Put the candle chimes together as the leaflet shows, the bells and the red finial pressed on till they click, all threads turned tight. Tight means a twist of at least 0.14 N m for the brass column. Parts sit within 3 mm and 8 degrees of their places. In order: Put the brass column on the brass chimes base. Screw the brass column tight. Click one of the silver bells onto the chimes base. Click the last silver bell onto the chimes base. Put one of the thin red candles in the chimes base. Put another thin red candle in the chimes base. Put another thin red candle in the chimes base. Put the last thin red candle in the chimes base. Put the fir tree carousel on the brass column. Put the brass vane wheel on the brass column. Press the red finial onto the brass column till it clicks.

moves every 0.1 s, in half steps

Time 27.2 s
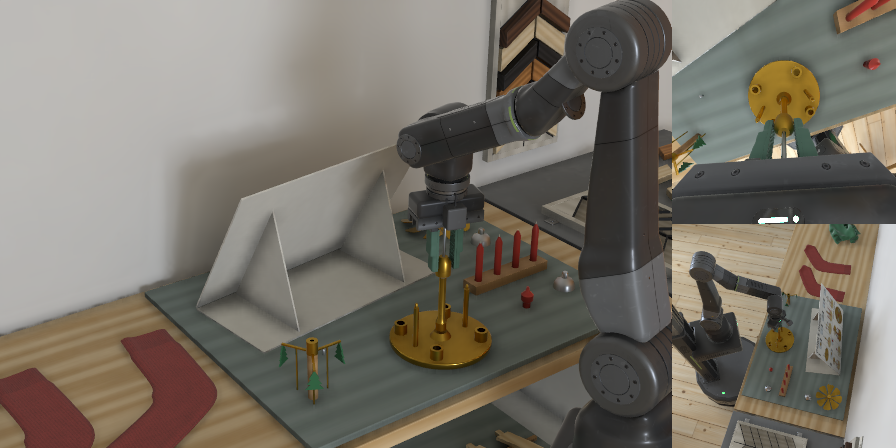C526 R540706635500600500598500520025e584595573

R502502501500606500500
R502502501500606500500
R502502501500608500500
R502502501500608500500
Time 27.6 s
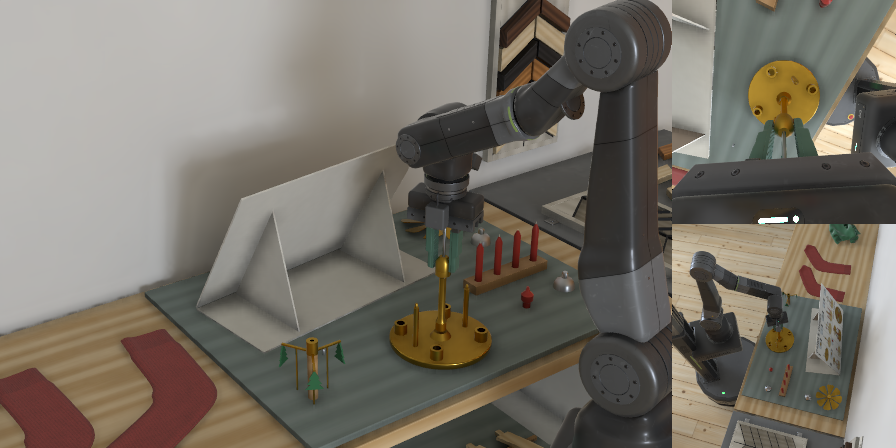C526 R540706635500600500583500444025e584595573

R502502501500608500500
R502502501500608500500
R502502501500606500500
R503502499500606500500
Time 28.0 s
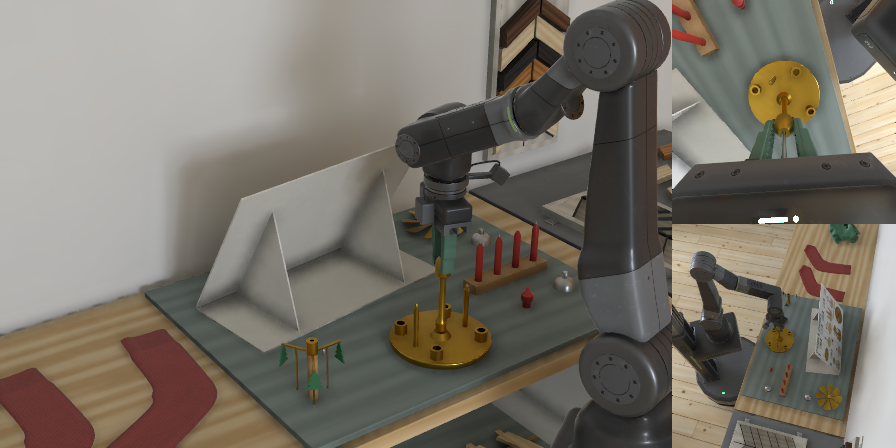C526 R540706636500600500519500402025e584595573

R503502499500608500500
R503502499500600500500
R503502499500564500500
hold
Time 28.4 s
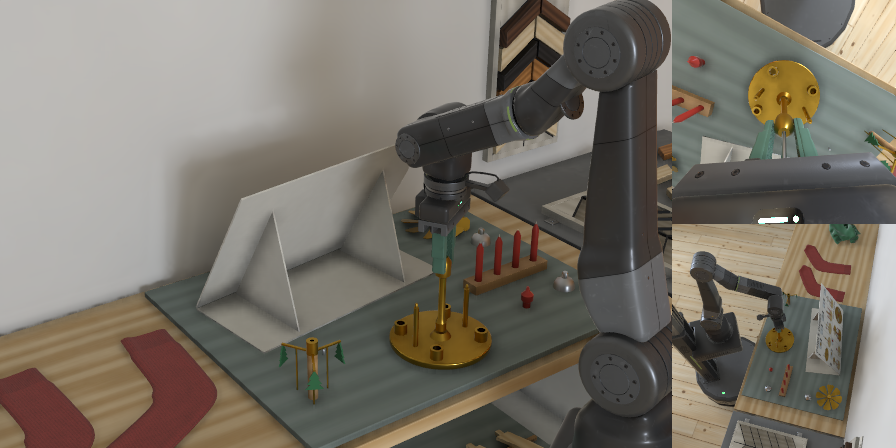C526 R540706636500600500454500411025e584595573

hold
R503502499500500500500
hold
R501498498
hold
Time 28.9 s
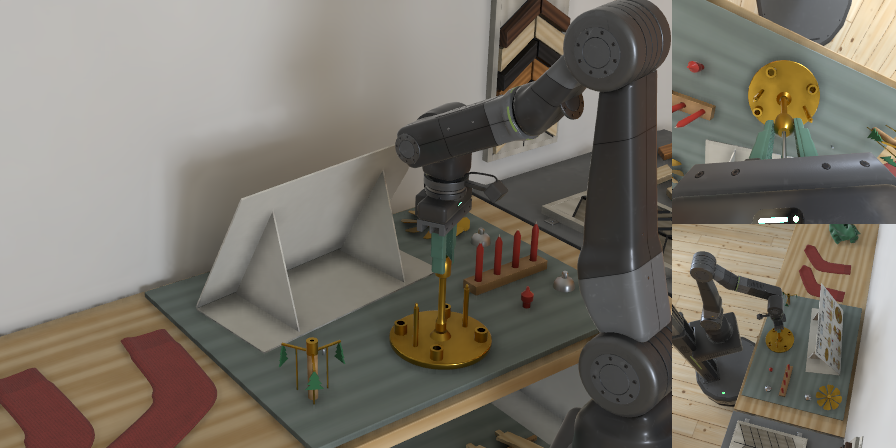C526 R540706636500600500452500412025e584595573

hold
hold
R501500498500500500511
hold
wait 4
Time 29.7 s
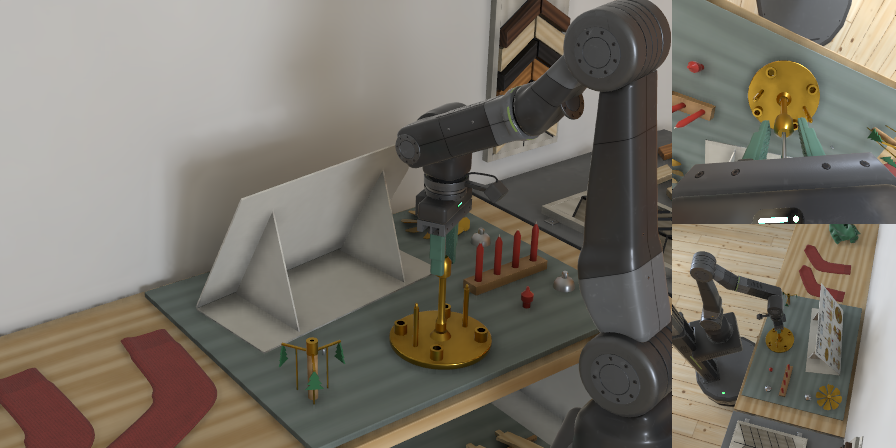C526 R540706636500600500452500412036e584595573

R500498500500496500500
R500500500500462500500
R503502499500420500500
R503502499500396500500
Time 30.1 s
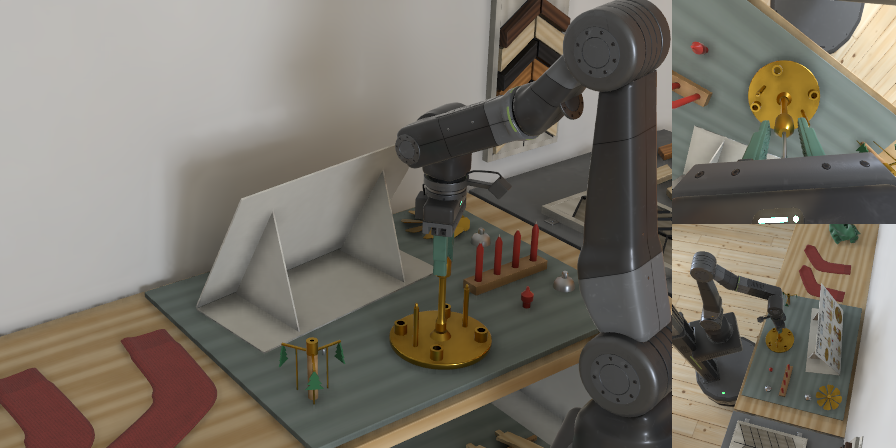C526 R540706636500600500479500402036e583595573

R501500498500390500500
R501500498500390500500
R501500498500390500500
R500498500500388500500
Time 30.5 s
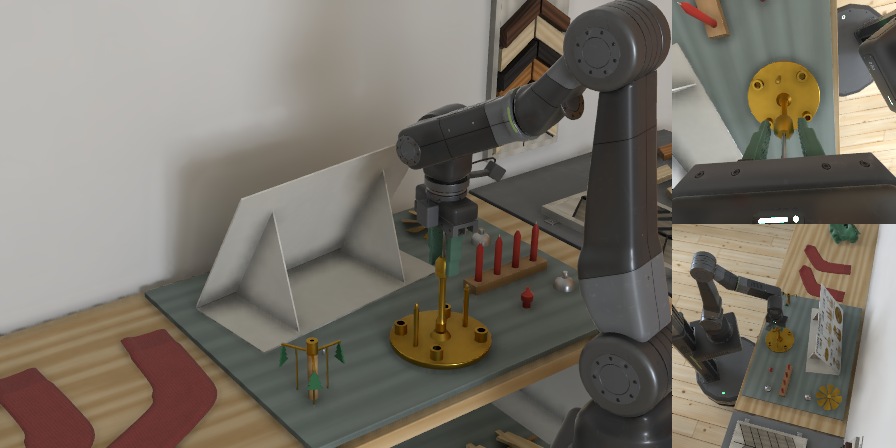C526 R540707636500600500557500418036e583595573

R500498500500388500500
R501500498500390500500
R501500498500390500500
R500500500500390500500
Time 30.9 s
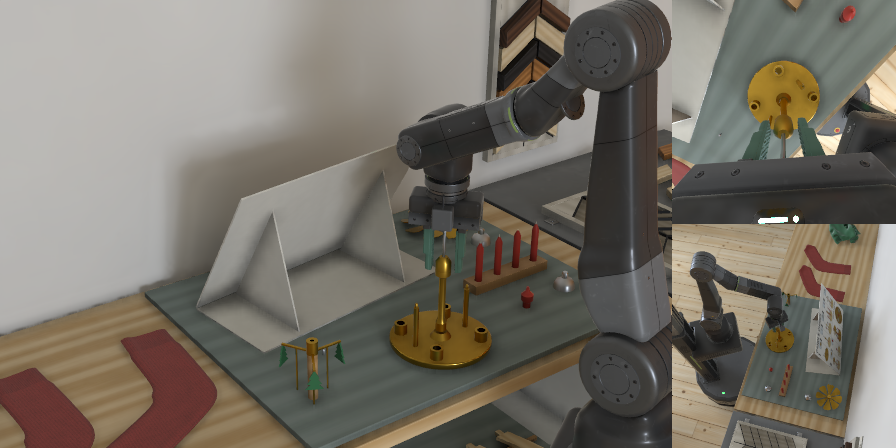C526 R540706636500600500599500485036e584595573

R500498500500390500500
R501500498500390500500
R499500497500390500500
R499500497500388500500
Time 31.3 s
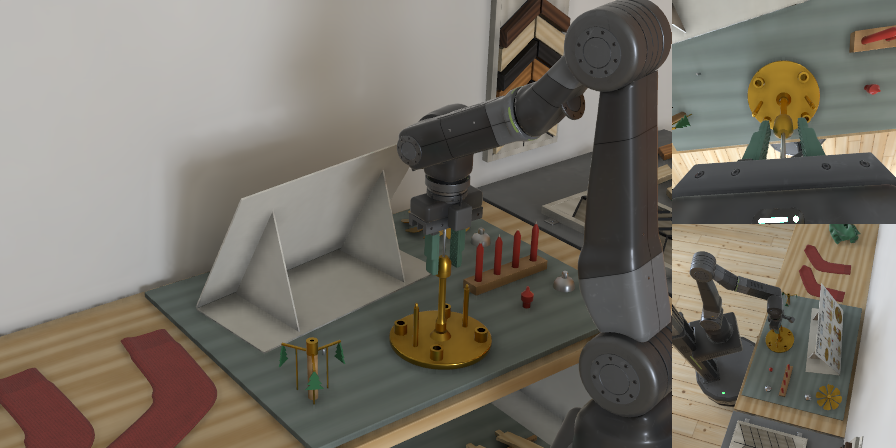C526 R540707636500600500579500562036e584595573

R500498500500388500500
R500498500500390500500
R501500498500390500500
R501500498500390500500
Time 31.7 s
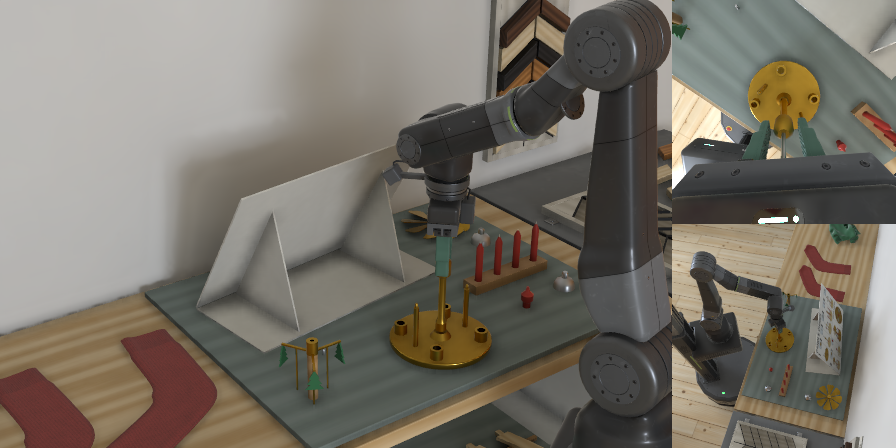C526 R540706636500600500508500600036e584595573

R501500498500390500500
R500498500500390500500
R501498498500388500500
R501500498500388500500
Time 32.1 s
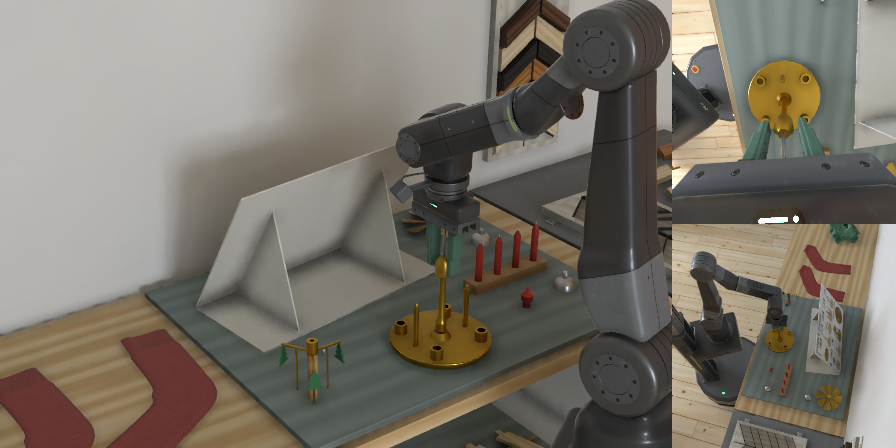C526 R540706636500600499433501574036e583595574

R501500498502390501500
R500500500502390501500
R501498498500390500500
R500498500500390500500
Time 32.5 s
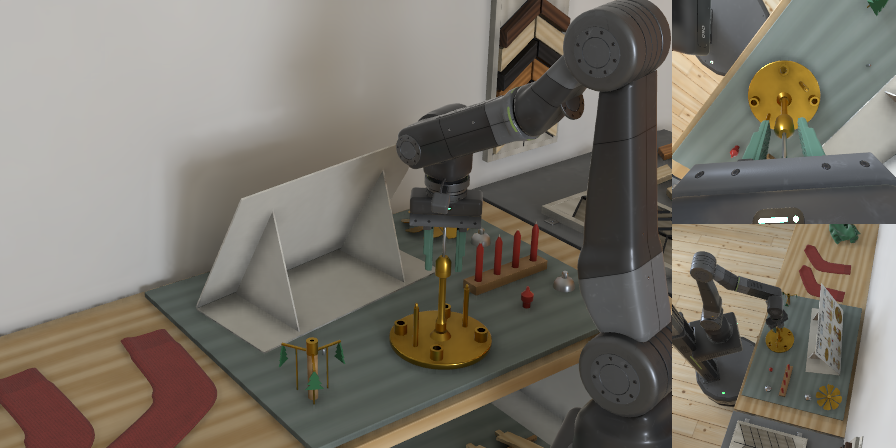C526 R540706636500600500400500502036e583595573

R500500500500392500500
R501500498500426500500
R501500498500470500500
hold
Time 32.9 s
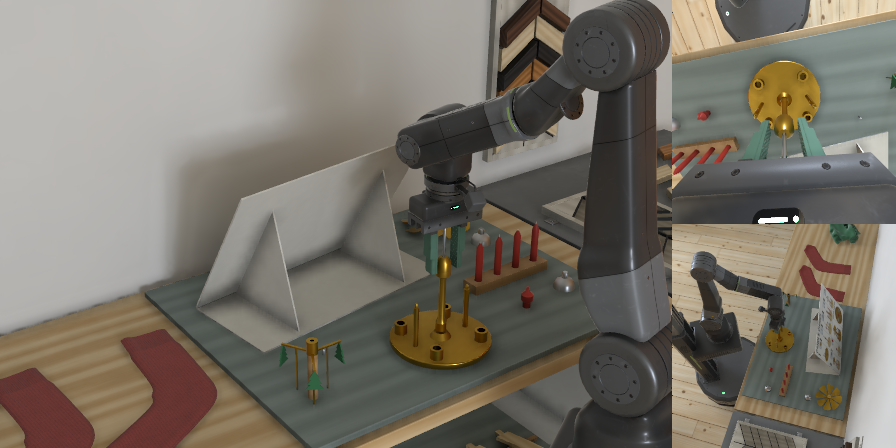C526 R540707636500600500413500450036e583595574

R501498498500500500500
R501498498500500500464
hold
R500500500
hold
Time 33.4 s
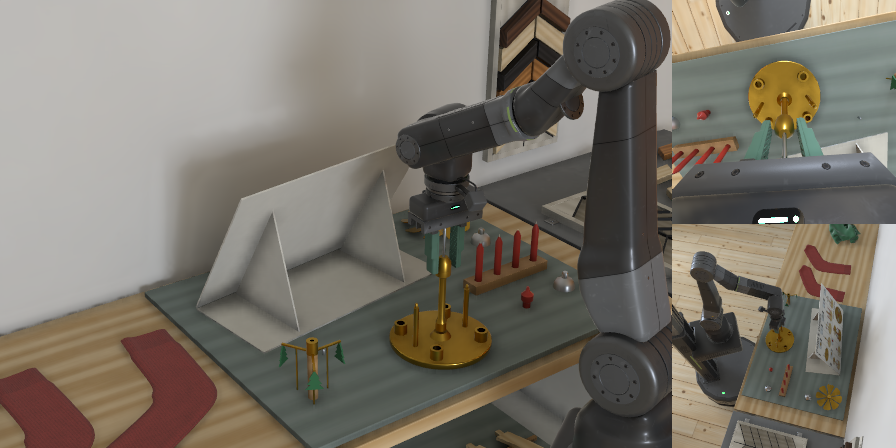C526 R540706636500600500413500450025e583595574

hold
hold
R501500498500504500500
R501500498500536500500
R501500498500580500500
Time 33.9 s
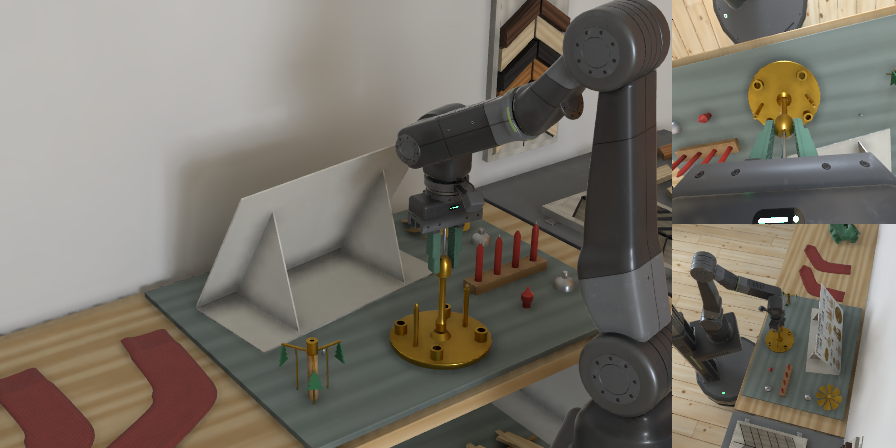C526 R540706636500600500409500460025e583595574

R501500498500604500500
R501500498500610500500
R500500500500610500500
R500500500500610500500
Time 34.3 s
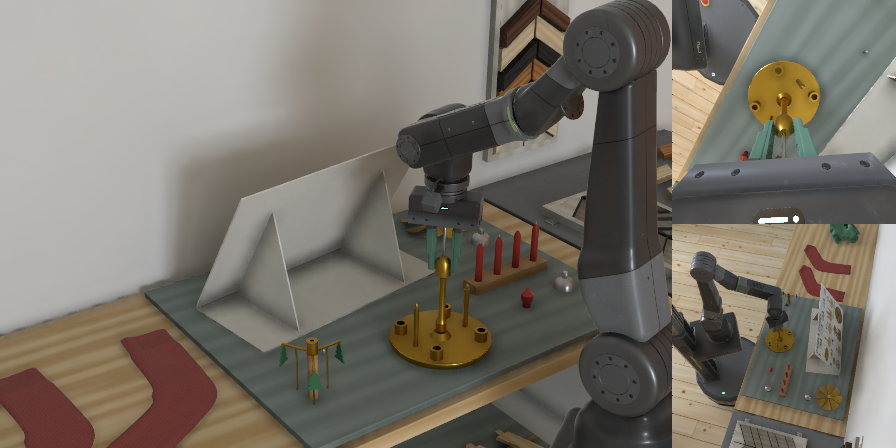C526 R540706636500600499407500536025e583595574

R501500498500612500500
R501500498500612500500
R500500500500610500500
R500500500500610500500
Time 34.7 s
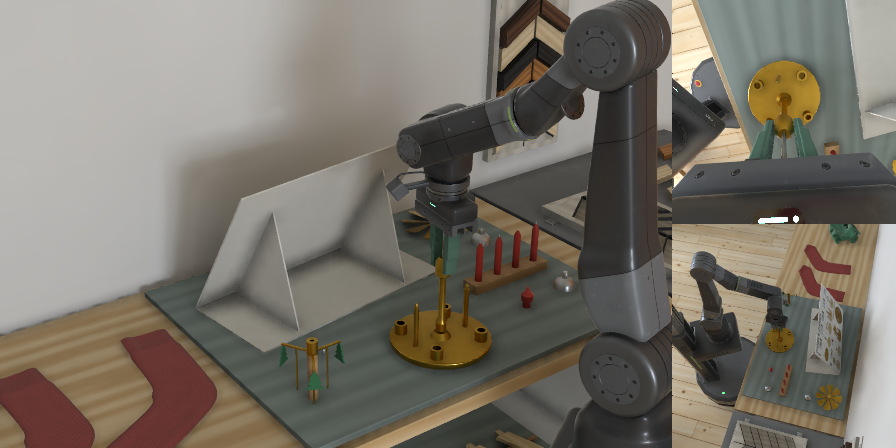C526 R540707636500600500463500593025e584595573

R501500498500612500500
R501500498500612500500
R500500500500610500500
R501500498500610500500
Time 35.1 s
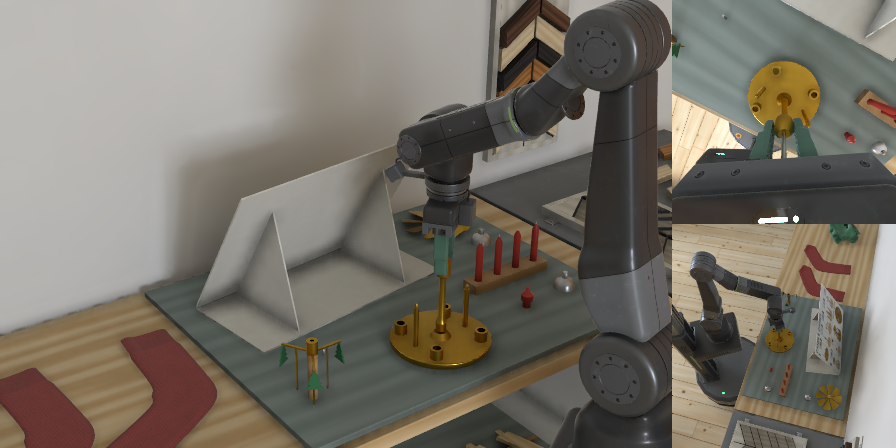C526 R540707636500600500543500590025e584595573

R501500498500610500500
R500500500500612500500
R500500500500612500500
R501500498500610500500
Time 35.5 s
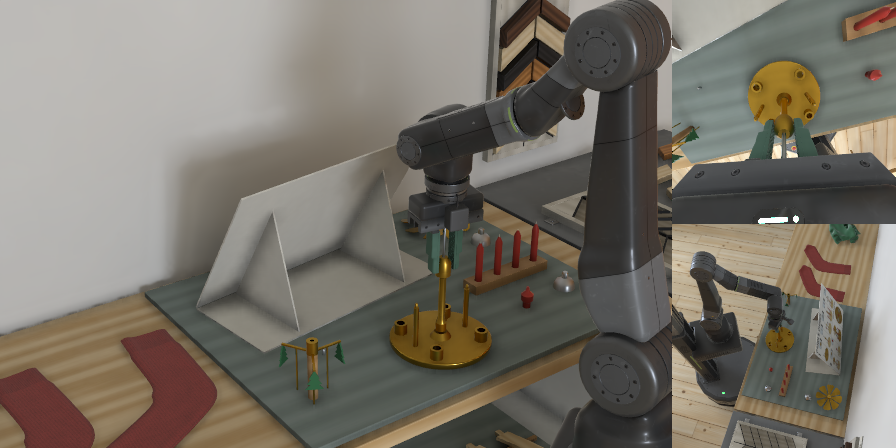C526 R540707636500600500595500530025e584595573

R501500498500610500500
R501500498500612500500
R501500498500612500500
R501500498500610500500
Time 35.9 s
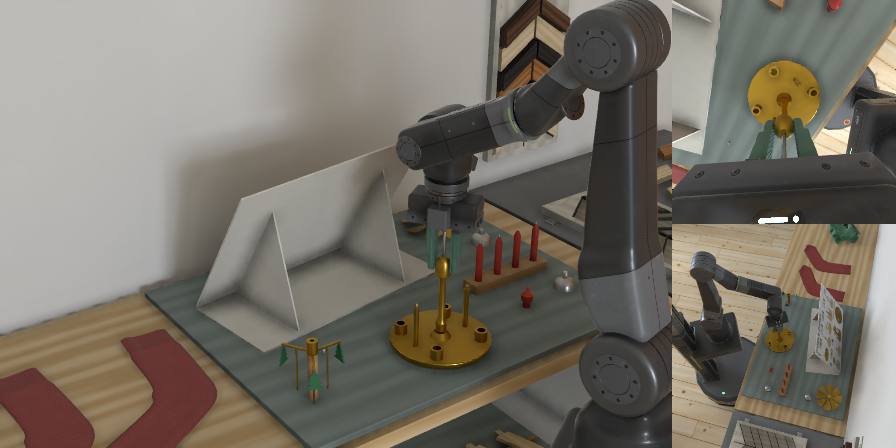C526 R540707636500600501587500451025e584595573

R500500500500610500500
R501500498500610500500
R501500498500612500500
R501500498500612500500
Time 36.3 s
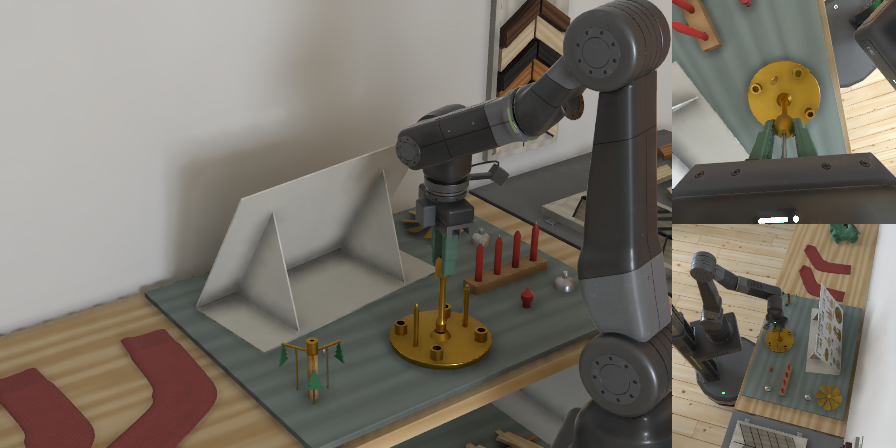C526 R540707636501600500524500403025e583595573

R501500498500610500500
R501500498500608500500
R501500498500574500500
R500500500500530500500
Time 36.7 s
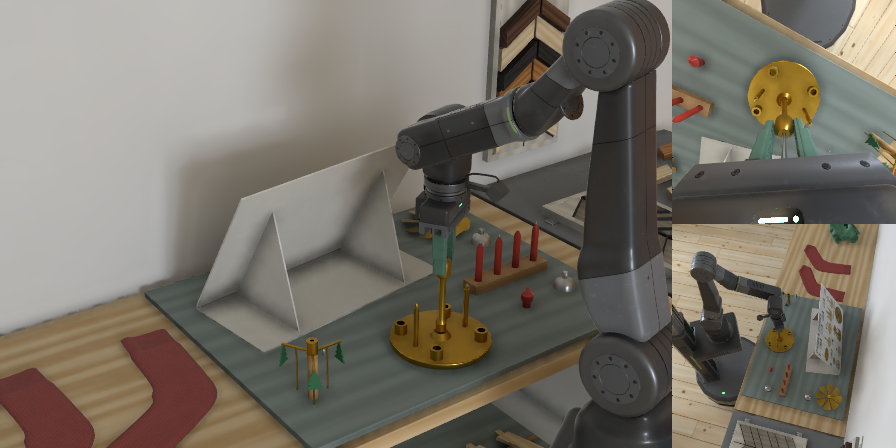C526 R540707636501600500454500411025e583595574

R500500500500506500500
hold
R501500498500500500511
hold
hold
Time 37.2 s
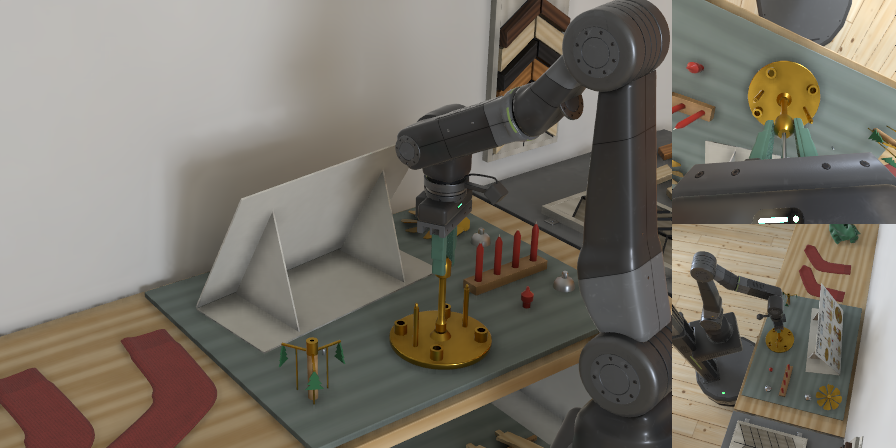C526 R540707636501600500452500412025e583595574

hold
hold
R500500500
hold
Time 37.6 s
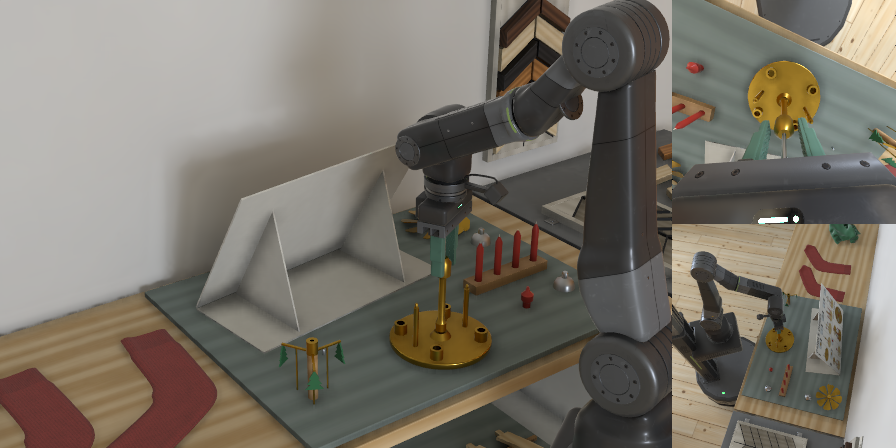C526 R540707636501600500452500412036e583595574

hold
R501496498502498501500
R503496499502464501500
R501498498500420500500
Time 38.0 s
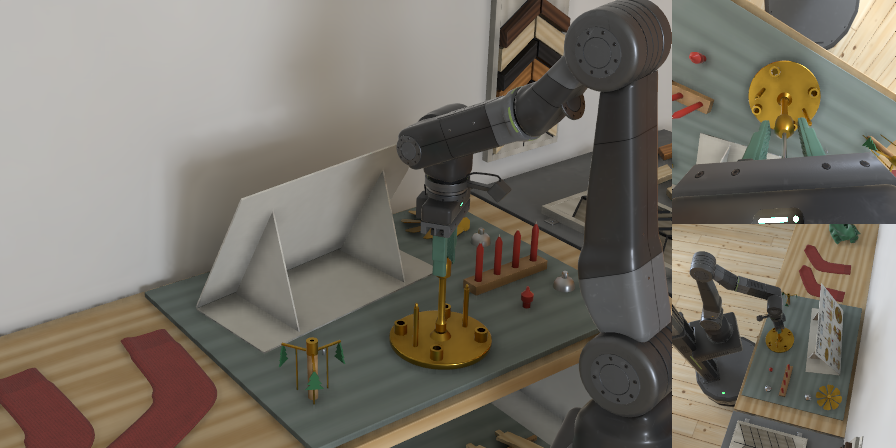C526 R540706636500600500469500405036e584595573

R501500498500394500500
R500500500500390500500
R501500498500390500500
R500500500500390500500
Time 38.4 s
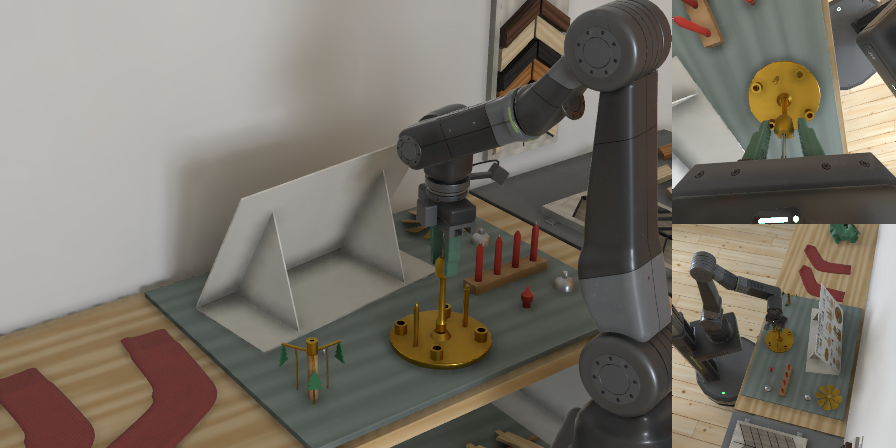C526 R540707636500600500548500412036e584595573

R501500498500388500500
R501498498500388500500
R501498498500390500500
R500500500500390500500
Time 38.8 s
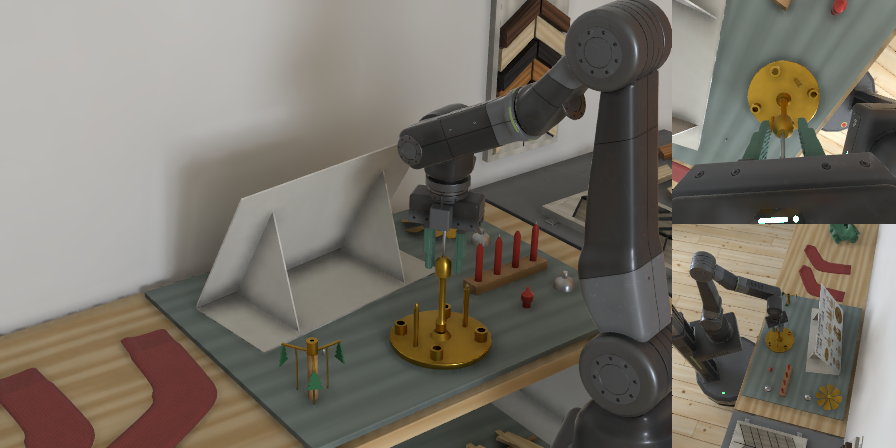C526 R540706636500600500597500475036e584595573

R500500500500390500500
R500500500500390500500
R501498498500388500500
R501498498502388501500
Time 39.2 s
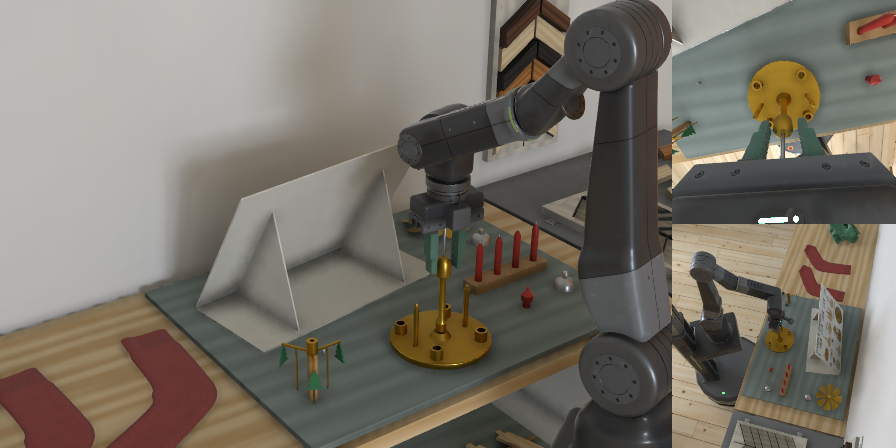C526 R540706636499600500584501554036e584595573

R501500498502390501500
R501500498501390498500
R498500499501390498500
R498500499500388500500
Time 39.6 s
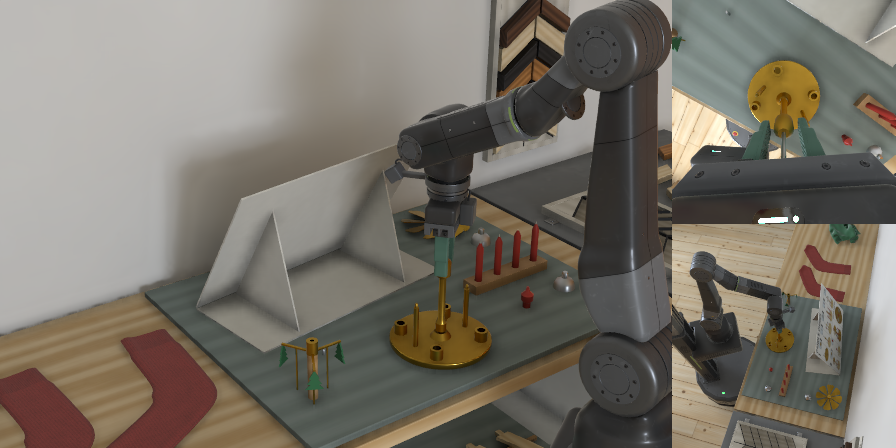C526 R540707636500600500519500598036e584595573

R501500498500388500500
R501498498500390500500
R501498498502390501500
R500498500502390501500
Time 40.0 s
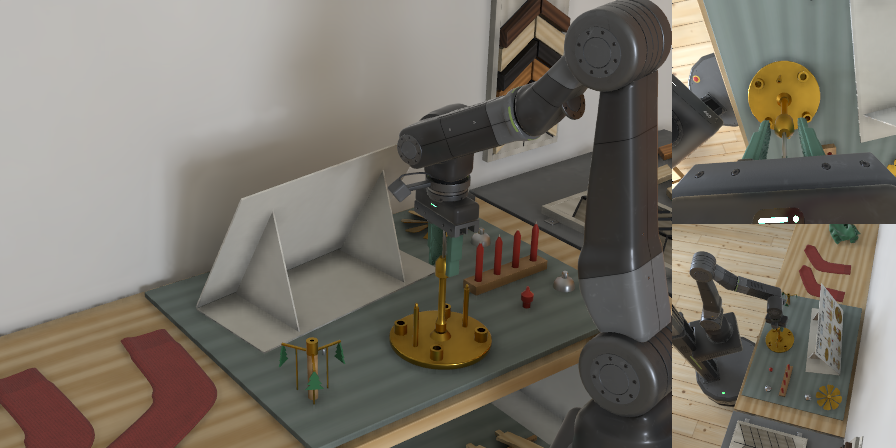C526 R540707636499600500441500581036e584595573

R500500500501390498500
R500500500501388498500
R501500498500388500500
R501498498500390500500
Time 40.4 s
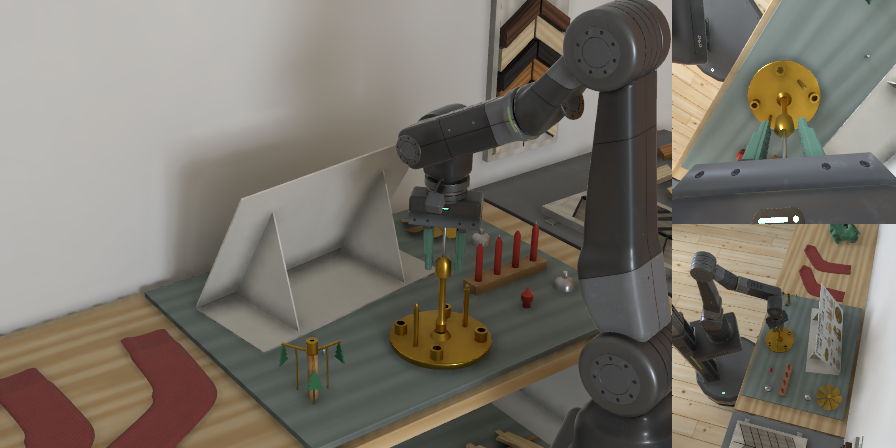C526 R540707636500600500401500512036e583595573

R501498498500390500500
R501500498500392500500
R501500498500426500500
R500500500500470500500
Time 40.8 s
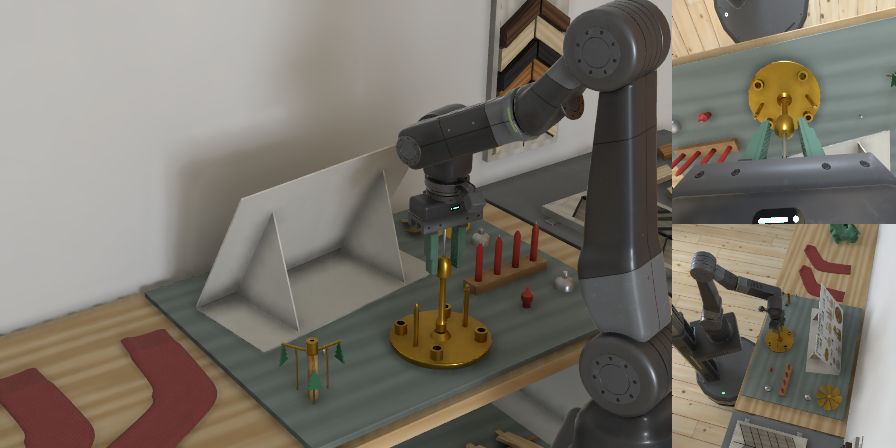C526 R540707636500600500413500451036e583595573

hold
hold
R501498498502500501464
hold
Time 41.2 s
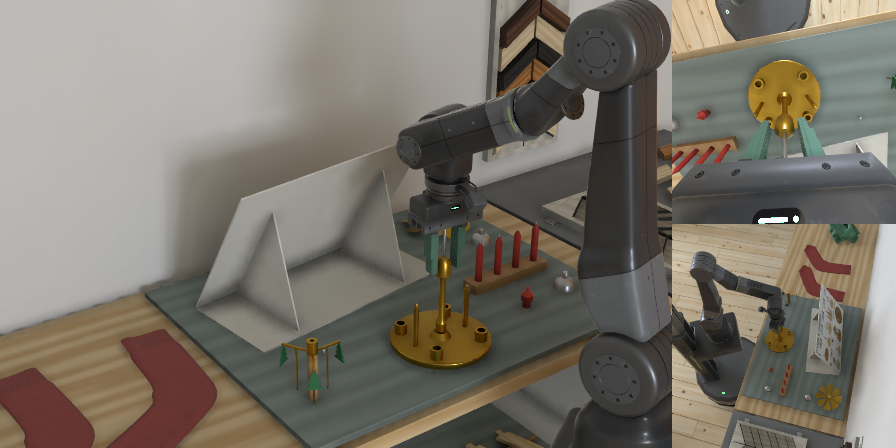C526 R540706636500600500413500450036e584595573

R501498498500500500500
hold
hold
hold
R502500501500504500500
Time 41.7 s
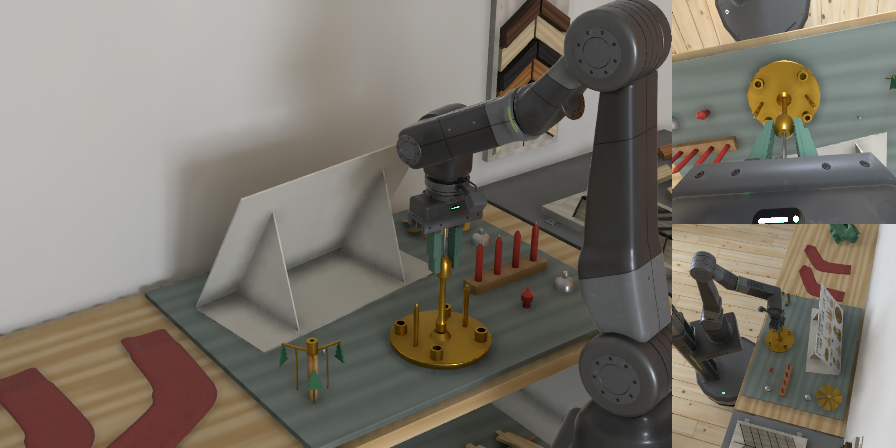C526 R540706636500600500413500450025e584595573

R502500501500538500500
R501500498500580500500
R503500499500604500500
R502500501500610500500
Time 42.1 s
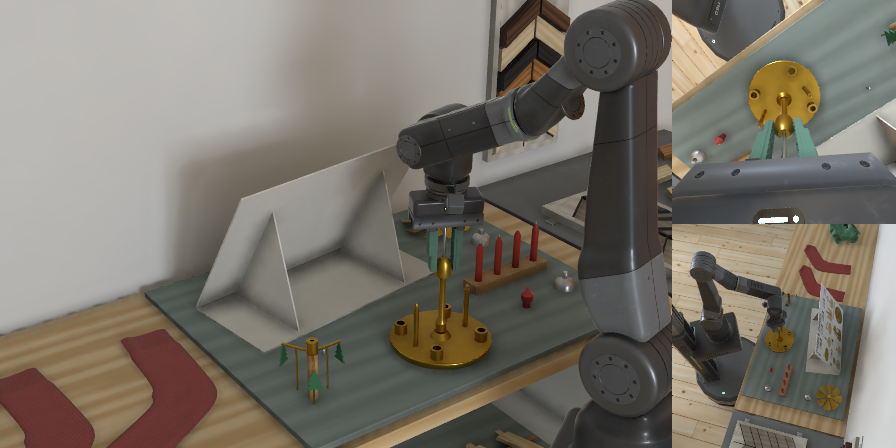C526 R540706635500600500400500496025e584595573

R502500501500612500500
R503500499500612500500
R503500499500610500500
R503500499500610500500
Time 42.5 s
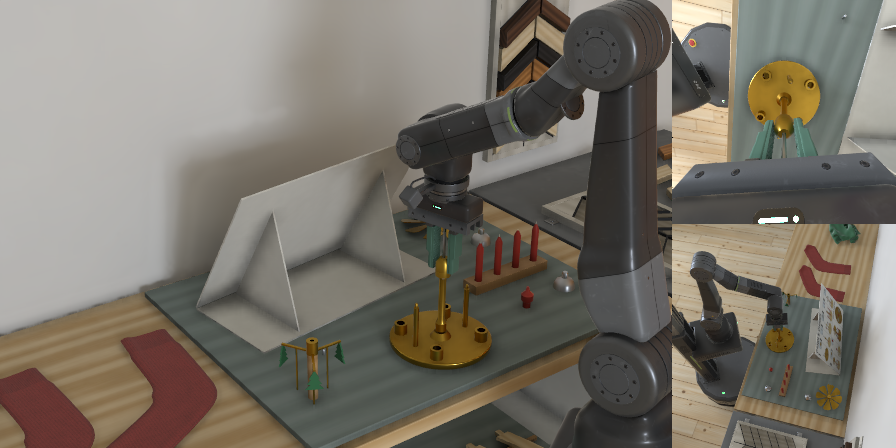C526 R540706636500600500429500570025e584595573

R503500499500612500500
R503500499500612500500
R503500499500610500500
R503502499500610500500
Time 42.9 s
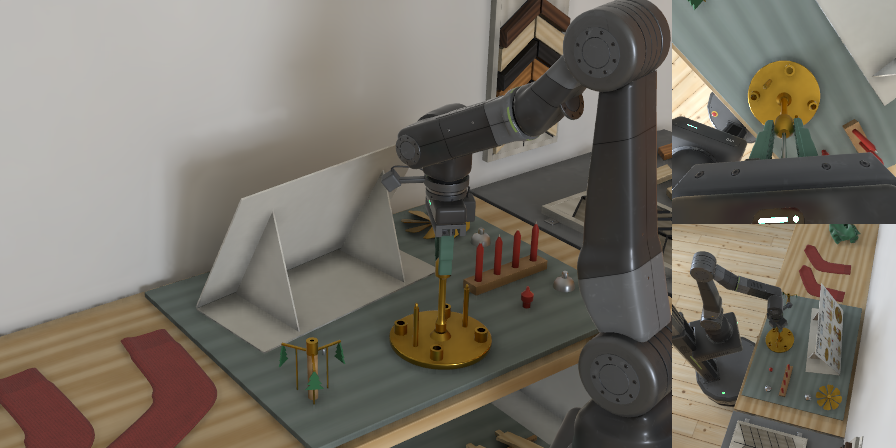C526 R540706636500600500503500600025e584595573

R503502499500612500500
R503502499500612500500
R503502499500612500500
R503502499500610500500
